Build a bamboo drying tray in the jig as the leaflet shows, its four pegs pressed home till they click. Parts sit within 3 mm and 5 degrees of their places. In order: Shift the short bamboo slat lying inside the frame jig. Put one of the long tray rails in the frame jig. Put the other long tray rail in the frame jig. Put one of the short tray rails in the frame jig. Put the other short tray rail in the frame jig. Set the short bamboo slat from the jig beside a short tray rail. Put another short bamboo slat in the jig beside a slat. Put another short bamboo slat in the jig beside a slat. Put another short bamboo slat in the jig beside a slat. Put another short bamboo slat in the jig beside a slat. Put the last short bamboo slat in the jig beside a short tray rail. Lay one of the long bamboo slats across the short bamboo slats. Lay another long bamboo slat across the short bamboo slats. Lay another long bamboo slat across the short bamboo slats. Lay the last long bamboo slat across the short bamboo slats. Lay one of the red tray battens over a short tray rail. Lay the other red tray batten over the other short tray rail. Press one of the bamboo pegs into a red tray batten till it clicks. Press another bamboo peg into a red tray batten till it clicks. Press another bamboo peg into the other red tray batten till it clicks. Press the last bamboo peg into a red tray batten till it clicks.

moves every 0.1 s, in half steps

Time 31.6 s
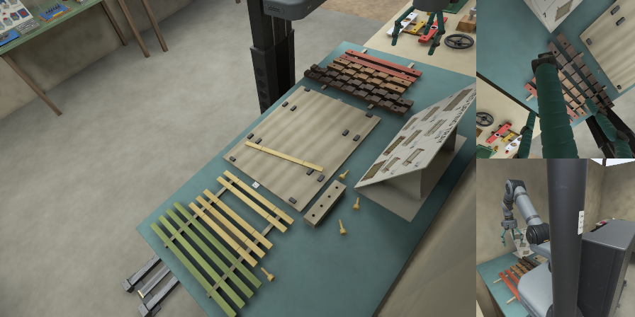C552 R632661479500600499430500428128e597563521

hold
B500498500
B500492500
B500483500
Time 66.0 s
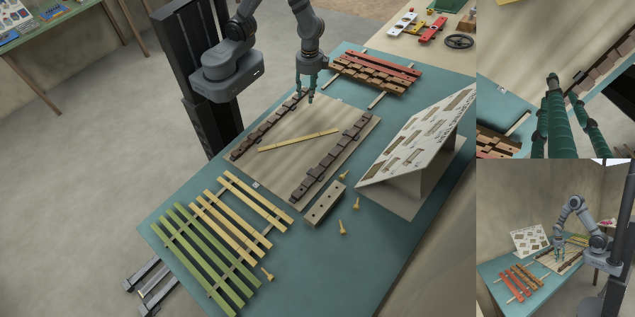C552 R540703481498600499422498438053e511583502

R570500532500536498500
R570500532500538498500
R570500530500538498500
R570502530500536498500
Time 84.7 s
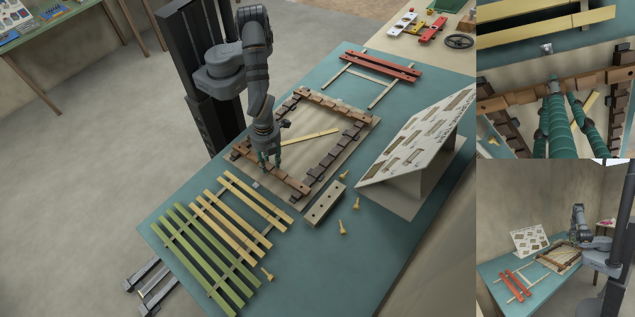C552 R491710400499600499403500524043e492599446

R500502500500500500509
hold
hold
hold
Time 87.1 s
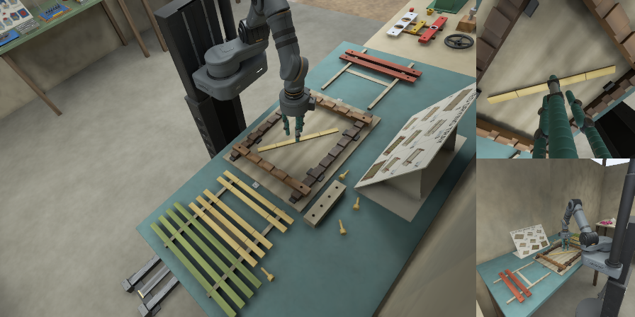C552 R518705430500600500423500436043e505589469

R516530519e512512499
R507520507
hold
hold
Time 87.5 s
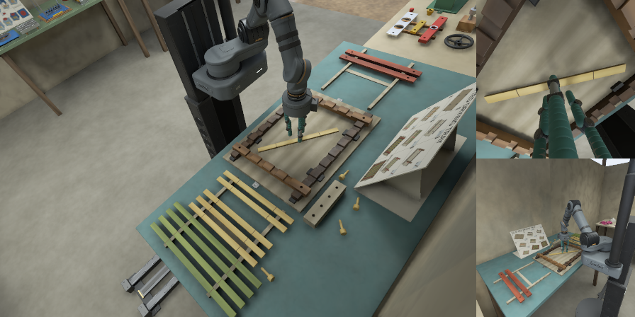C552 R520709432500600500424500435043e507591469

hold
R498510500500502500500
R496520500498502498500
R498522500
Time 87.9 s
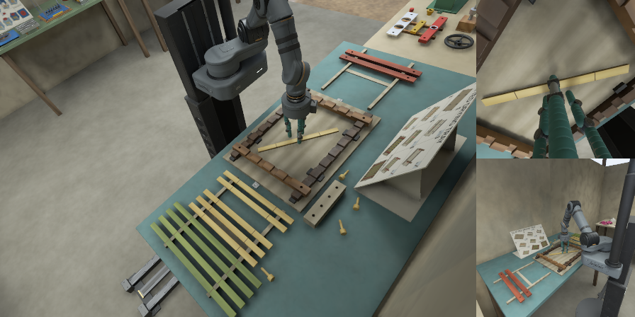C552 R520711433501600499424500435043e507592468

R500518500
hold
R500502498
hold
R500500500
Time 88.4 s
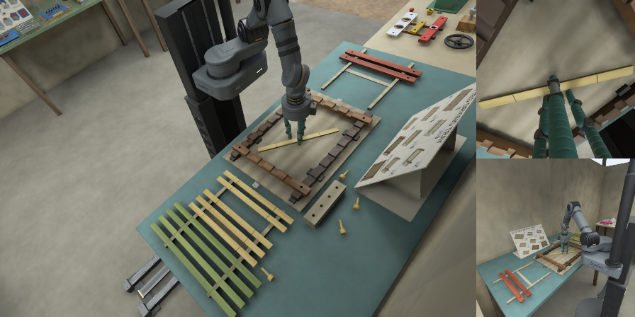C552 R520713432501600499424500435043e507593467

R500500500500500500477
hold
R500500500
hold
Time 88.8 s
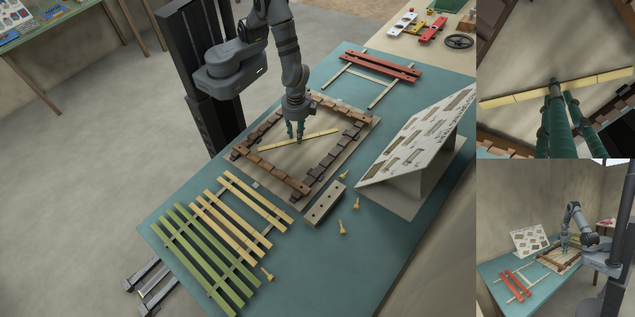C552 R520713432501600499424500435032e507593467

hold
hold
hold
hold
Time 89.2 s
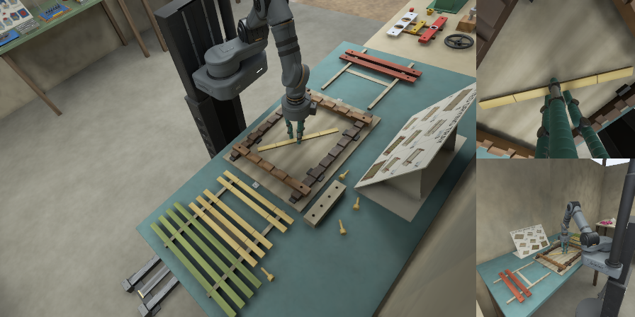C552 R520713432501600499424500435030e507593467

R500498500
R500486500
R500472500
R502470502500504500500
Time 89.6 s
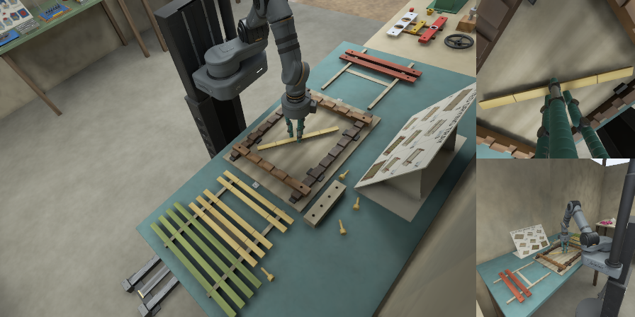C552 R520710432501600499424500435030e506591469

R507472507500510500500
R517474517502520500500
R528476526500526502500
R533484533500530502500
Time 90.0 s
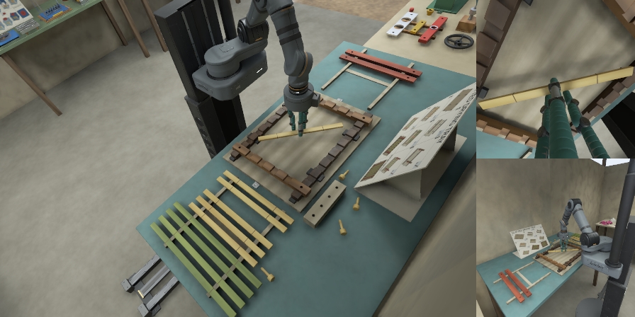C552 R523705435501600499417500444030e507588474

R535490533500534500500
R534494531502536500500
R532498531502536500500
R532500529500534500500
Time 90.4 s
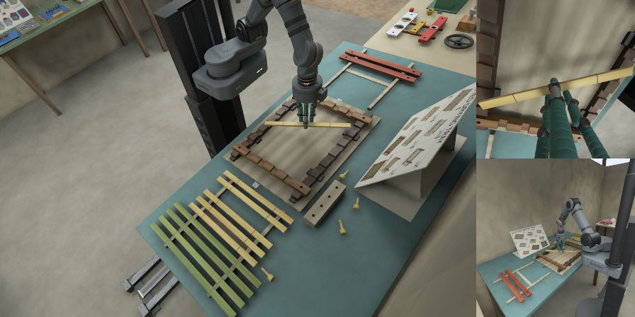C552 R531703443500600500404500471030e511587479

R530500529500534500500
R530498529500536498500
R532500531500536498500
R533500533500534500500
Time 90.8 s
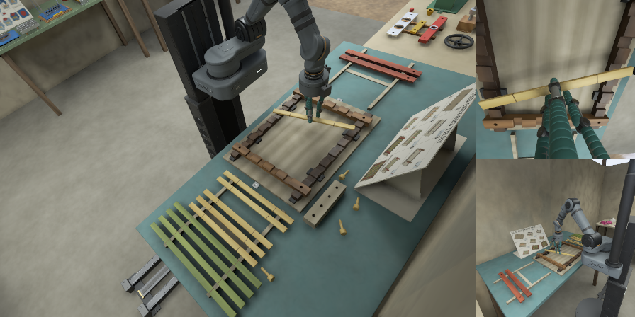C552 R538703450500600500400500498030e514587484

R537500535500534500500
R543504540500532500500
R545506542500526500500
R537510533500514500500e516516523
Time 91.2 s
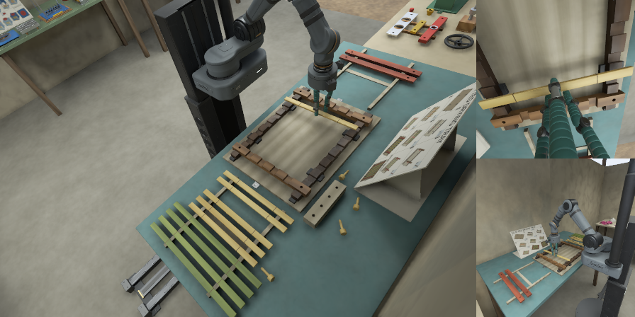C552 R546703457500600500402500520030e518589489

R526512522e511516515
R511508513e505506506
R504502502500500498500
hold
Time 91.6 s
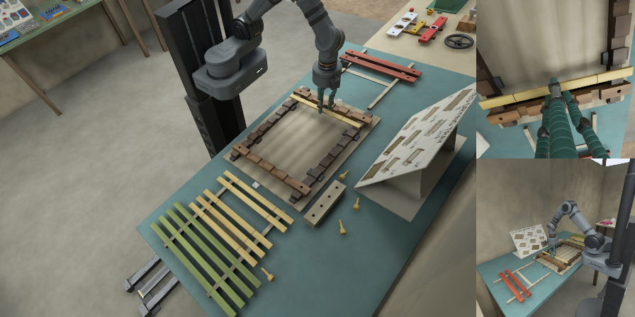C552 R551705461500600500403500524030e520591491

hold
R498504500500502500500
R498510500498502500500
R498514500
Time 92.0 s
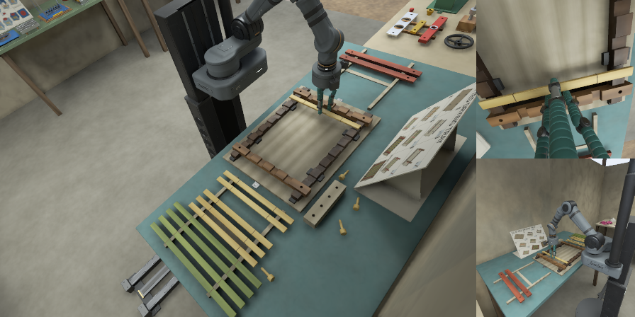C552 R551706461500600500403500525030e520591491

R500514500
R500512500
R500510500
R500508500
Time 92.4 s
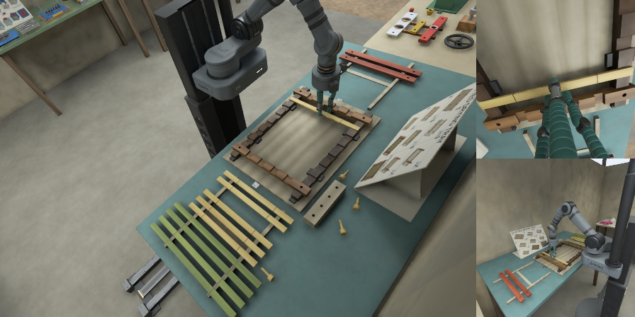C552 R551709461500600499403501525030e521593490

R500506500500500500510
R500502500500500500509
hold
hold
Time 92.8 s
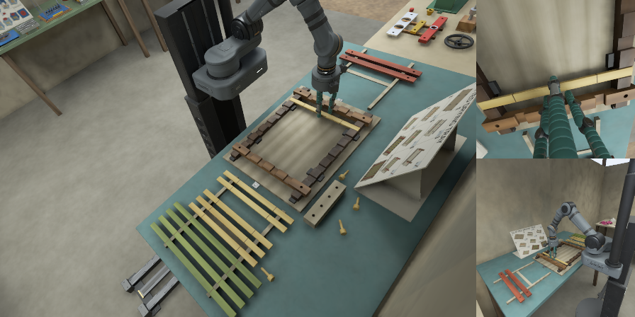C552 R551710461500600499403501525039e521593490

hold
hold
R500484500
R500470498500500500503
R496468496
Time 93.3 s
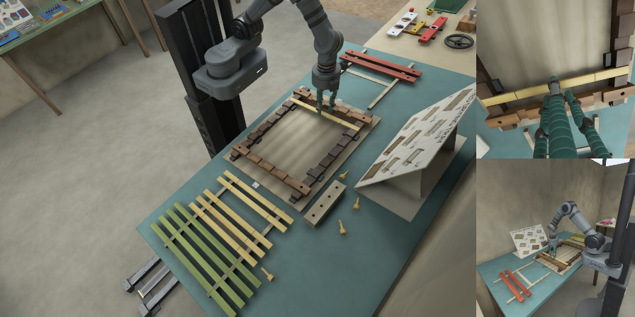C552 R551706461501600499403501525039e520591491

R491474489
R474482470
R458488448
R443492431
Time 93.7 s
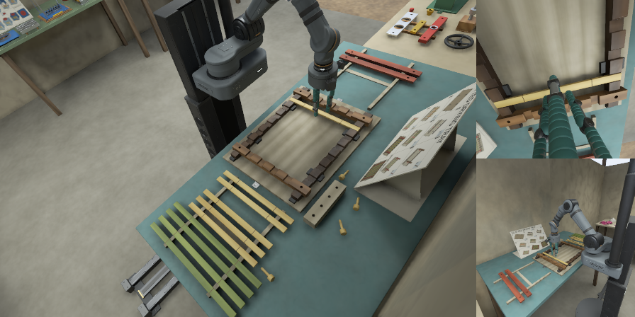C552 R545702455501600499403501525042e516588488

R436496425
R436500425
R436500423
R434500420
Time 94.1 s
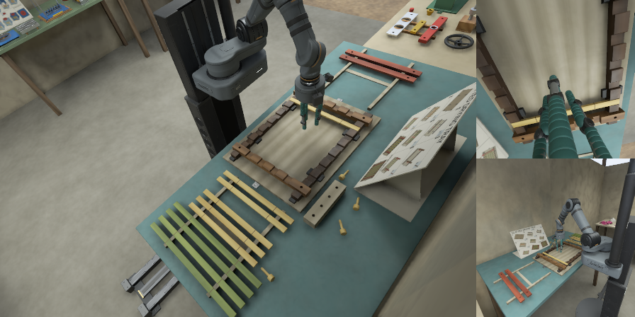C552 R531701438501600499403501525042e510588477

R434500420e472510448
R436500421500500500500e470518449
R436500423e472516444
R434500422e473512440
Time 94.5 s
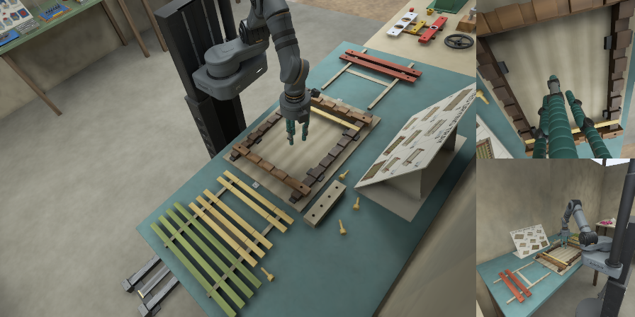C552 R516701420500600500403501525042e504591464

R436502421500502500500e471516443
R436500421
R434500422
R434500422
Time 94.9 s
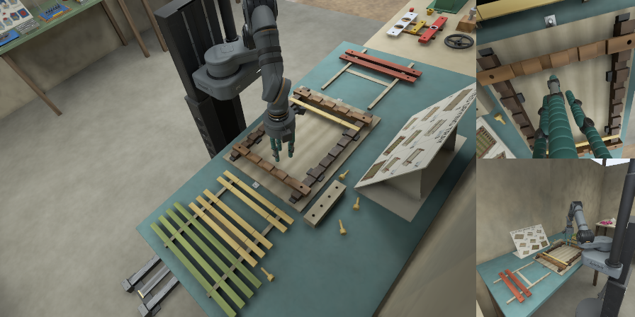C552 R502701402500600500403500525042e497594451

R436500421
R438502423
R438506427
R443514433
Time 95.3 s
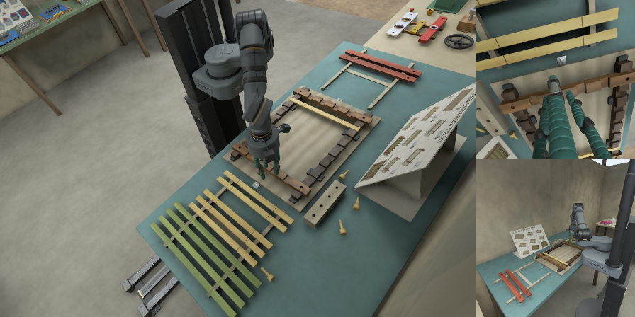C552 R488702385500600501403500525042e490599436

R453524442
R469530463
R485528483
R497518494
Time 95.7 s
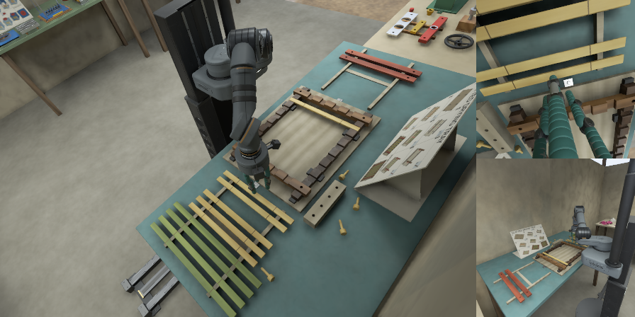C552 R480707377500600501403500525042e485605427

hold
hold
R500498500500500500500
hold
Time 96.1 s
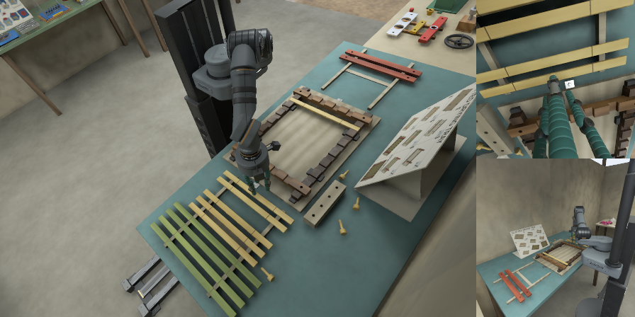C552 R480709376500600500403500525042e485606427

R500500500
R502502500
R500512500498500500500
R500520500
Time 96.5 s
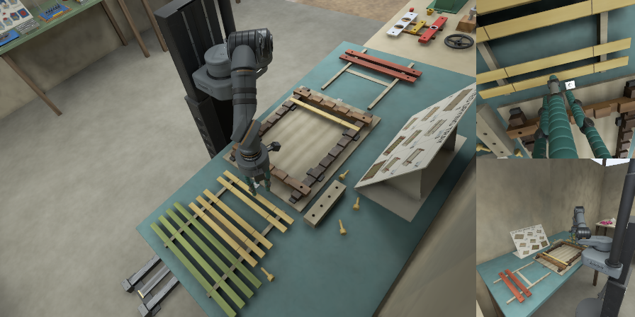C552 R480710376500600500403500525042e485606427

R500518500498500502500
R500512500
R502506502
R504506504
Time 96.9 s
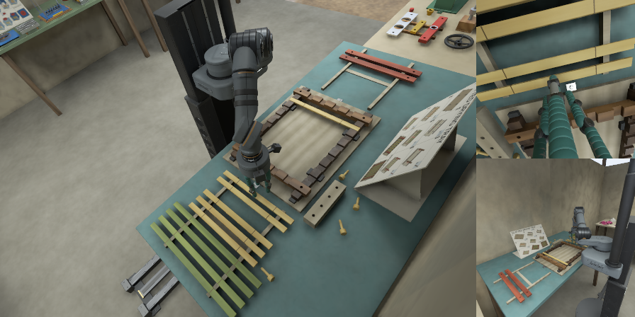C552 R480712376499600498403500525042e485607427

R507506509
R511504511
R509504511
R505504506
